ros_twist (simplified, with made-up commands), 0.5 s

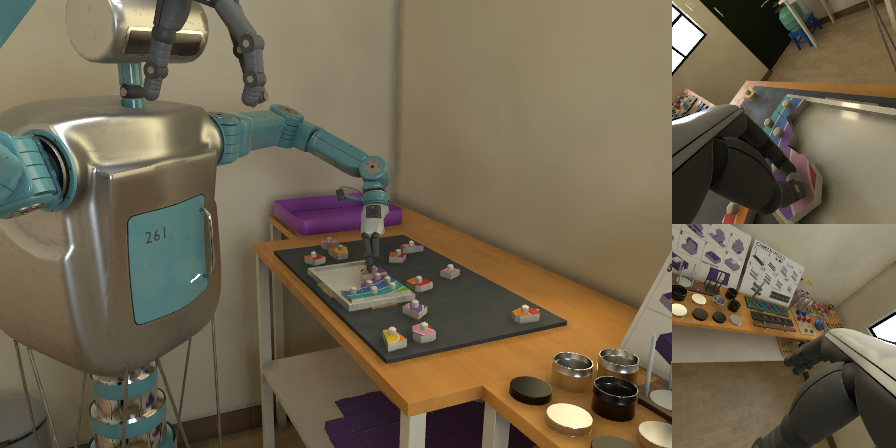R 467 -322 474, 0 0 -100, 100 0 0, 96, tips 15 -12 123, 21 106 124, 4 106 125. L 356 415 53, 3 -3 -100, -39 92 -4, 2, tips 15 -34 124, 16 -58 126, 7 -44 63. Base. Camera 810 -779 496, -40 88 -26, 91 41 0

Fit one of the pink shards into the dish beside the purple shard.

right_twist: {linear: {x: 0.000, y: 0.000, z: 0.000}, angular: {x: 0.00, y: 0.00, z: 0.00}}
right_gripper: {position: 0.096}
right_thumb: {thumb_x: 0.000, thumb_y: 0.000, thumb_z: 0.000}
right_index: {index_x: 0.000, index_y: 0.000, index_z: 0.000}
right_middle: {middle_x: 0.000, middle_y: 0.000, middle_z: 0.000}
left_twist: {linear: {x: 0.004, y: 0.001, z: -0.011}, angular: {x: 0.00, y: 0.00, z: 0.00}}
left_gripper: {position: 0.000}
left_thumb: {thumb_x: 0.000, thumb_y: 0.011, thumb_z: 0.004}
left_index: {index_x: -0.002, index_y: -0.009, index_z: 0.004}
left_middle: {middle_x: 0.000, middle_y: -0.002, middle_z: 0.000}
cmd_vel: {linear: {x: 0.000, y: 0.000}, angular: {z: 0.000}}
